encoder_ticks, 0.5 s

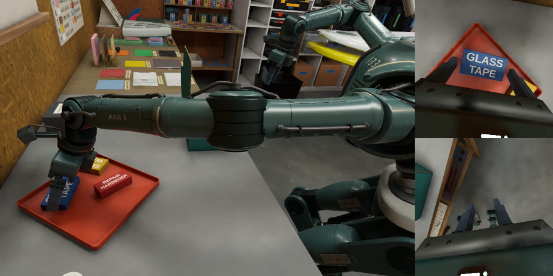R joints 121 43 -114 115 101 -74 68, 435 -157 150, 17 3 -98, 0 -100 -3, 40. L joints 94 54 -116 45 94 -58 37, 584 606 32, 27 27 -92, 69 -72 -1, 107. Torso joints 256. Base. Camera 101 758 460, 46 -70 -54, -80 -59 9
3426,2532,753,3354,3199,1206,2819,40,3119,2666,731,2561,3113,1390,2473,107,256,0,0,2048

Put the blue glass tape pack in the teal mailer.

3425,2532,753,3354,3198,1206,2820,40,3117,2659,701,2559,3136,1411,2473,89,256,0,0,2048
